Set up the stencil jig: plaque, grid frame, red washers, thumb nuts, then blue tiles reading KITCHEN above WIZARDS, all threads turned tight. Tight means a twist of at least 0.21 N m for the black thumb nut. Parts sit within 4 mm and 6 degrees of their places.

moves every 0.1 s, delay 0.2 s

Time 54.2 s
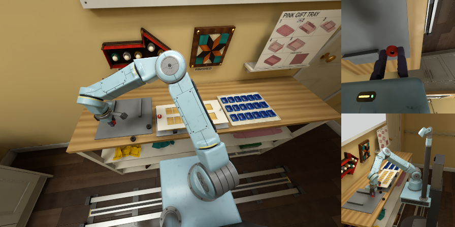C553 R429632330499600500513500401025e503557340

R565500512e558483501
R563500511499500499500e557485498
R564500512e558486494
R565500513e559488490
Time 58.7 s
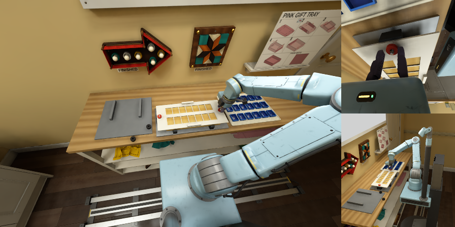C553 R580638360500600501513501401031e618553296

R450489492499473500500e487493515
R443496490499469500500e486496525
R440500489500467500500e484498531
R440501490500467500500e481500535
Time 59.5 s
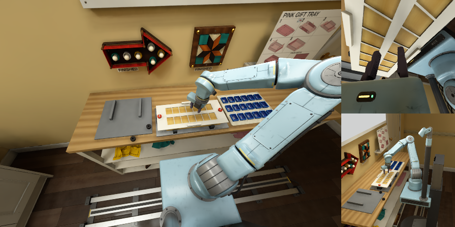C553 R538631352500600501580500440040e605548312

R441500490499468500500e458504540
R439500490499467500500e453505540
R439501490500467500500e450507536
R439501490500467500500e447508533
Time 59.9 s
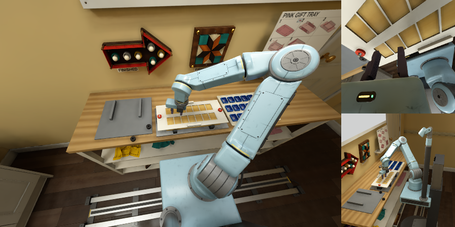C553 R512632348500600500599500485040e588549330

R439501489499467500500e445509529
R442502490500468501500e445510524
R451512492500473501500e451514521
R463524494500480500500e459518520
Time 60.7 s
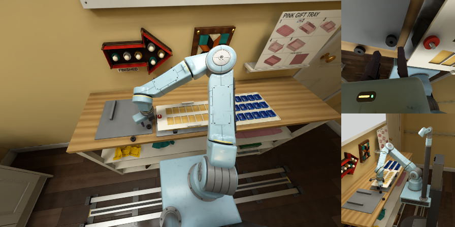C553 R472642340501600500582500557040e547559353

hold
R501500500
hold
R500502500
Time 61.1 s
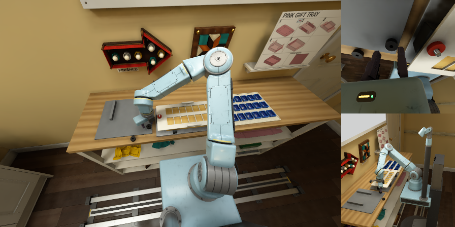C553 R472645340500600500582500557040e546561354

R500509500
R501515500500499500500
R501517500
R500513499
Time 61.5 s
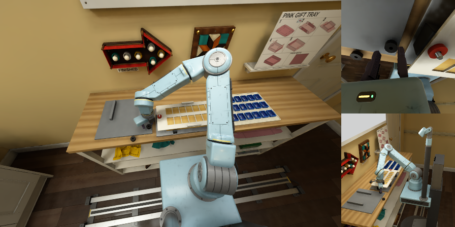C553 R472647341500600500582500557040e546562355

hold
R500502500
R500500500499500500460
R500500500
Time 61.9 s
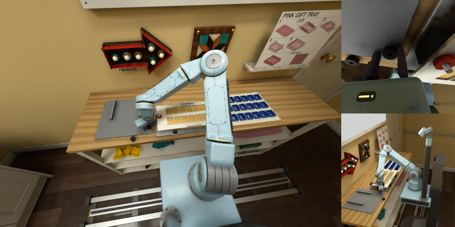C553 R472652340500600500582500558040e544565356

hold
hold
hold
R500492500e505498499
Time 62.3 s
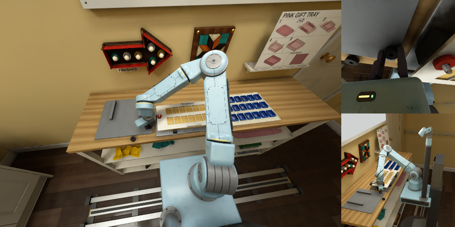C553 R472652340500600499582501558028e544565357

R500481500e507491494
R502467502501499500500e511482488
R504457504500498500500e516476483
R512461510500493500500e522480484
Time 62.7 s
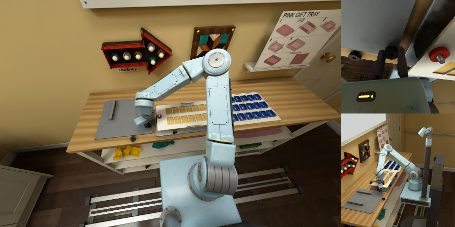C553 R473646340500600499581501558028e546563355

R521475517500488500500e528489489
R527488522500485500500e530497493
R528496523500484500500
R522504518500487499500
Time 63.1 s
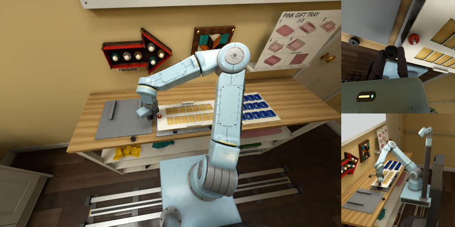C553 R481632347499600500571501570028e559555349

R513510511500492499500
R506509505500496500500
hold
R500500500
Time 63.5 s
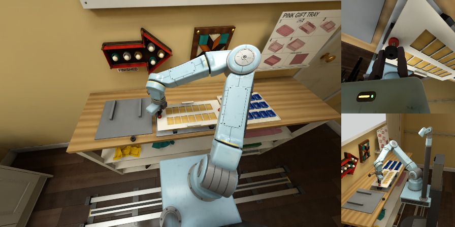C553 R487634353500600500561500579027e564557348

hold
hold
R500501500
R499503500501500500500
R499505500
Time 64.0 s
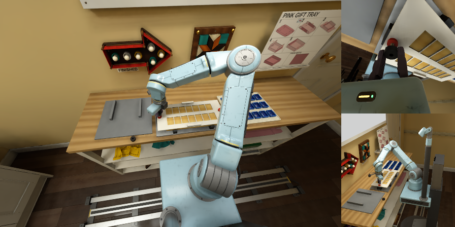C553 R487634353499600500561501580027e565557349

R500506500
R500506500
R500505500
hold
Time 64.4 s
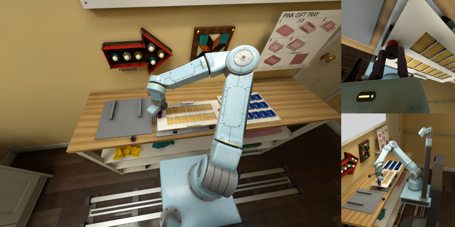C553 R487636353499600501561500580027e564558349

hold
R501501499500521500500e492480486
R503501497501543500500e480457468
R503501495501552500500e469448456
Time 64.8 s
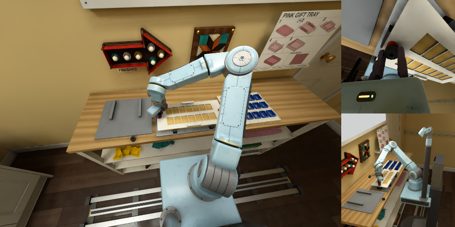C553 R487637353500600500560500580027e564558350

R502501494501555499500e460449450
R501501494501555499500e463463458
R500501494501556500500e473477471
R498501495501556499500
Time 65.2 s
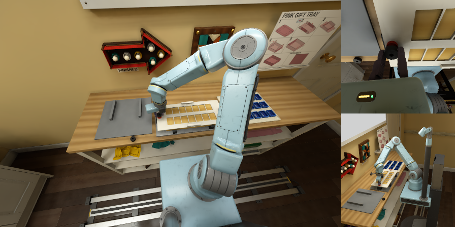C553 R488637350500600500599500511027e549536330

R497500495501555499500
R496500496501555499500
R495500497500556499500
R494500498500557499500
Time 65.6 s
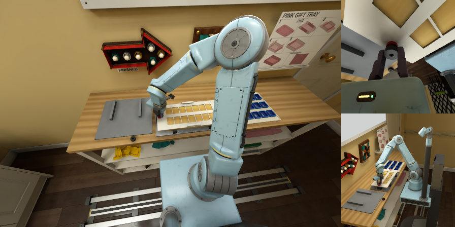C553 R488638348500600500575500434027e541531322

R494500499500556499500
R493500500500557499500
R494500502500556499500
R494500503500556499500
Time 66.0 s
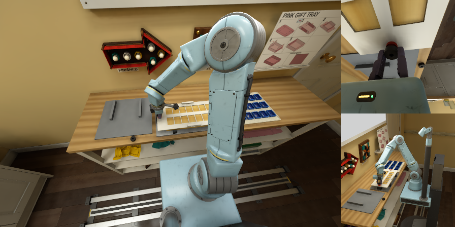C553 R485638347500600500500500400027e533528317

R494500504500558499500
R495500505500558500500
R496500507500560500500
R498500507500559500500
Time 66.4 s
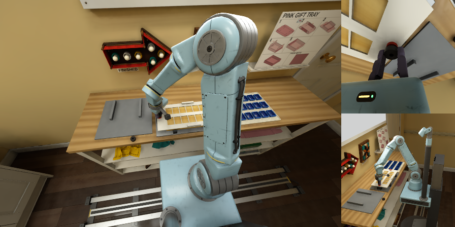C553 R482638348500600500425500434027e527528313

R499500508500559500500e491501496
R501500507500558500500e492501497
R502500507500558500500
R504500507500559500500
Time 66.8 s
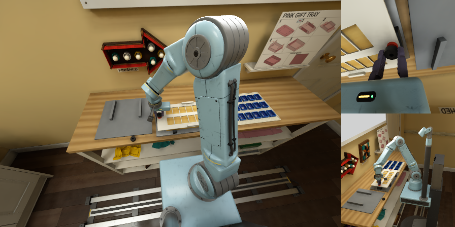C553 R482638351499600499401500517027e522528311

R505500506500560500500
R506500504500560500500
R506500503500558500500
R506500502500554500511
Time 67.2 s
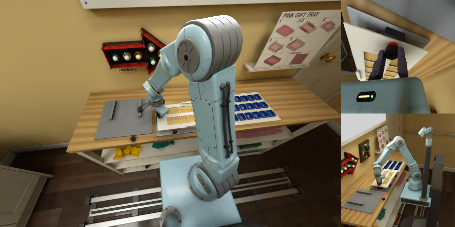C553 R483638353499600500451500587027e518527308

R504500501500534500500
R502500500500513500500
hold
R499500500500495500500
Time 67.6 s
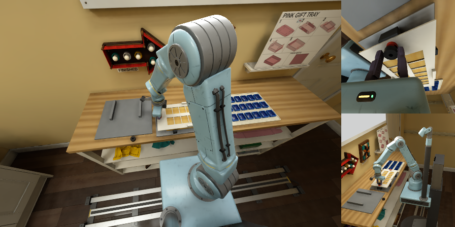C553 R485638354499600500511500599038e516527306

R496500501500475499500
R494500502500453499500
R493500500500443500500
R493501497500442500500
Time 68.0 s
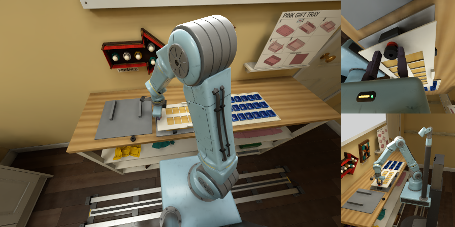C553 R485638354500600500497500600038e516527307

R493501494500440500500
R495500493499441500500e512501509
R497500492499441500500e513501508
R499500492500442500500e512500506
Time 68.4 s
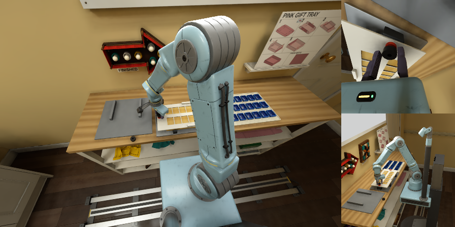C553 R482638353500600500422500562038e519528310

R500500491500441500500
R502500492500441500500
R503501493500440500500
R505500494500442500500
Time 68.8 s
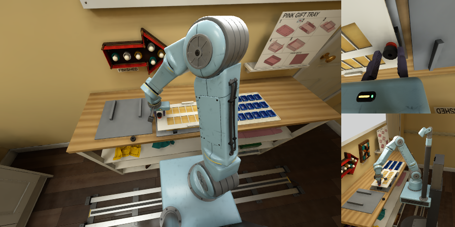C553 R481638349500600499402500480038e525528313

R506500495500442500500
R508500496500442500500
R508500498499444500500
R508500500499445500500
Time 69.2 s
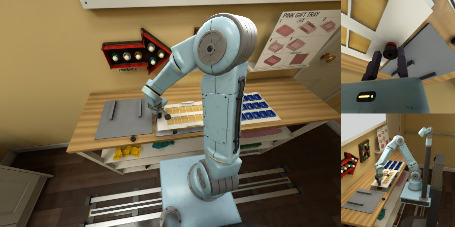C553 R483638346500600500464500407038e532528316

R508500501500444500500e519505511
R507500503500444500500
R506500505500445500500
R505500506500445500500
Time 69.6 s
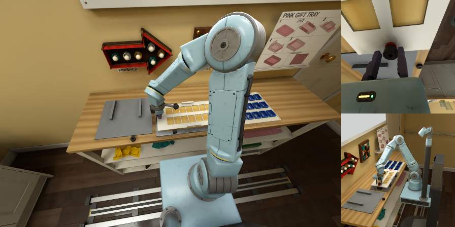C553 R487638346501600500536500407038e537529319

R504500506499446500500
R503501507499447500500
R501501508500447500500e519514520
R500500507500446500500e525521527
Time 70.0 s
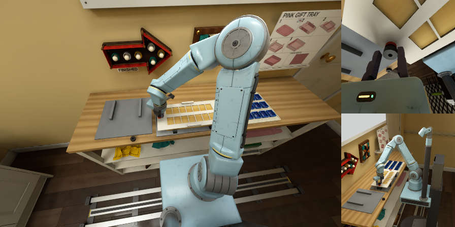C553 R489638349501600500596500472038e546533327

R498501507499446500500e532534537
R496501507499446500500e534546544
R495500507500449500462e529550543
R496500503500468500500e516534527
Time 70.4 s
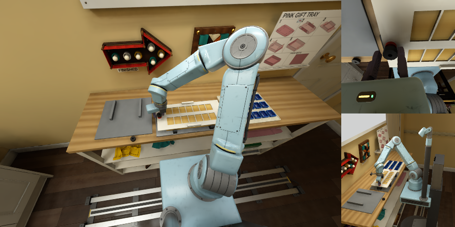C553 R489638352500600501591500541038e555542337

R497500499500488500500
hold
hold
R500500500
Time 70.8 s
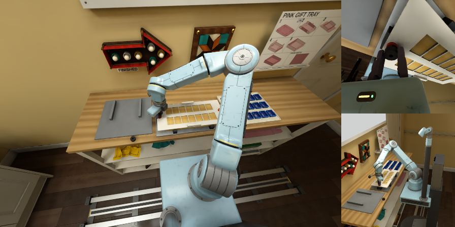C553 R487638353500600501560500580028e563556348

hold
hold
R502500498500522500500e489477483
R504500496500544500500e476455464
R504500494500553499500e465448453
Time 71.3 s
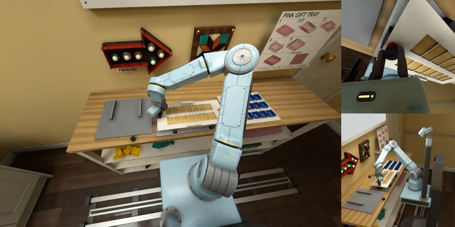C553 R487638353500600501561500580027e563556348

R503500494500554499500e462456454
R501500493501554500500e470471466
R500500493501554500500
R498500494500554499500
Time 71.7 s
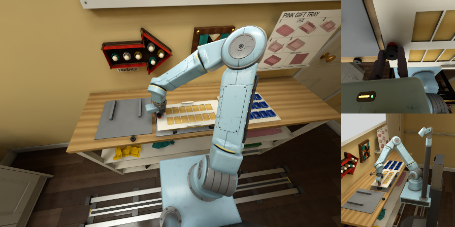C553 R488638351500600500599500511027e548535329

R497500494500554499500
R496500495501555499500
R494499496501556499500
R493499497500555500500
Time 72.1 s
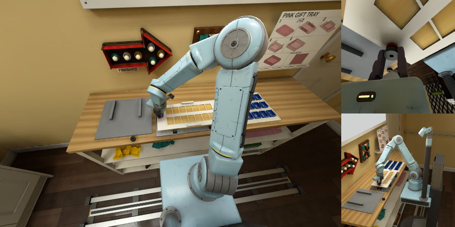C553 R488638348500600500583500445027e543532324

R493499498500556500500
R492499500500555500500
R492499502500558500500
R492499503500558500500
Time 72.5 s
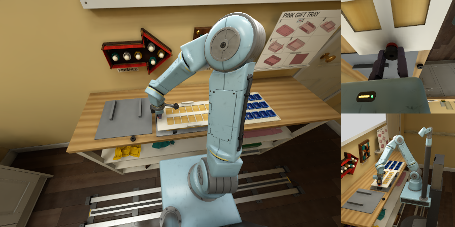C553 R486638347500600500515500401027e535529318

R493499505500558500500
R494499506500558500500
R495499507500558499500
R497499508500558499500
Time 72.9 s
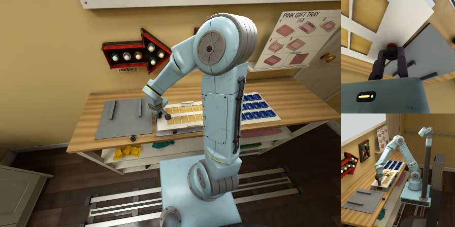C553 R483638347500600499434499425027e528528315

R498499509501558500500
R500499509501558500500e491500496
R502499509501558500500e492500496
R504499508501557500500e491500494
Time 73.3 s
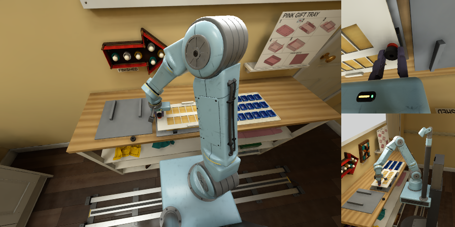C553 R482638350499600499401500513027e522528312

R505499507500559499500e490500493
R506499506500554499511
R504499504500532499500
R502499502500511499500
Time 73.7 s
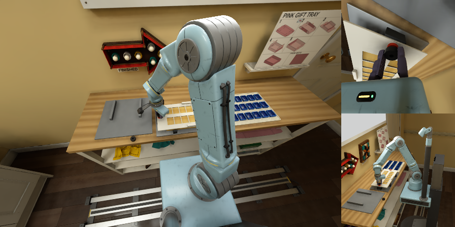C553 R483638353499600499445500584027e518528309

hold
R499500499500494500500
R496501499500473500500
R494501498500452500500
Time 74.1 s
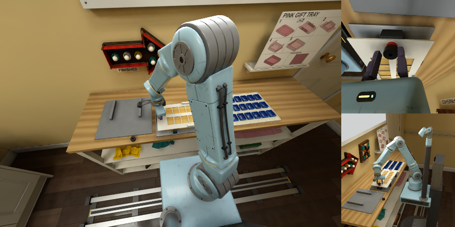C553 R484638353500600500461500592038e518528309

R494500496500443500500
R496500493500442500500
R497500492500441500500
R499500492500442500500
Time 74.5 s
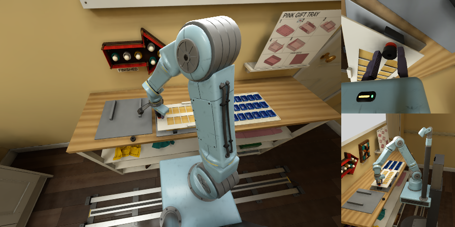C553 R481638352499600500411500546038e521528311

R501500492500442500500
R503500492500442500500
R504500493500442499500e515501508
R505500494500442499500e516501508
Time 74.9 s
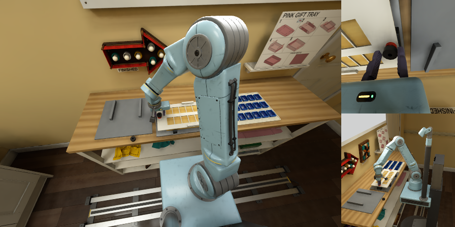C553 R481638349500600500408500461038e526528313

R507500496499442500500
R508500497499442500500
R508500499500444500500
R508500500500445500500
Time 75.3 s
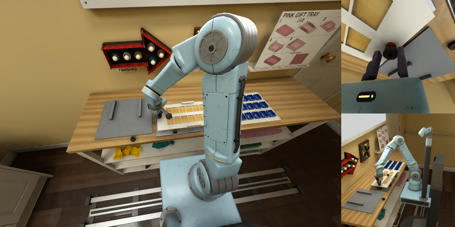C553 R483638346501600500461500408038e531528316

R508500501499444500500
R507501503499445500500
R506501505500445501500
R505500506500446501500
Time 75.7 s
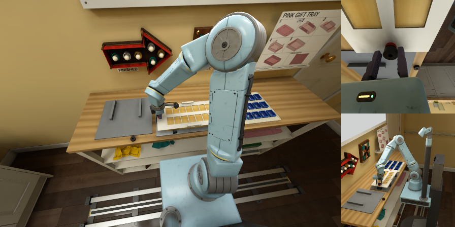C553 R487638347501600500552499415038e540530321

R503500507500445500500
R502500508500446500500e518512518
R500500508499446500500e522518524
R499501507499446500500e530529535
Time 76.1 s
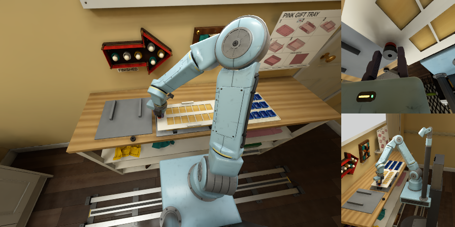C553 R489638349500600501598500479038e547534327

R497501507500447500500e535542544
R497500507500448500500e534551546
R496500505500455500462e524548538
R496501502500474500500e510528520
